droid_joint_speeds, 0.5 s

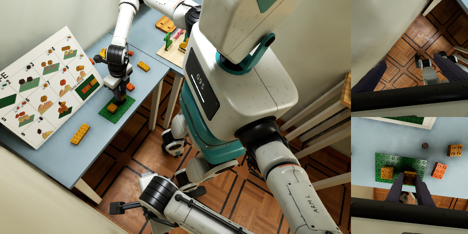R joints 74 65 -96 127 -108 78 -66, 337 -261 64, 0 -1 -100, -76 -64 0, 30. L joints -30 131 31 126 116 -66 52, 355 261 235, 0 0 -100, 0 -100 0, 128. Torso joints 391. Base. Camera 412 307 927, -29 -40 -87, -93 33 16

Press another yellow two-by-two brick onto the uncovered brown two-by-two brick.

[-0.05, -0.02, -0.02, -0.03, -0.06, -0.04, 0.01, 0.84, 0.00, 0.00, 0.00, 0.00, 0.00, 0.00, 0.00, 0.00, 0.000, 0.000, 0.000, 0.000]
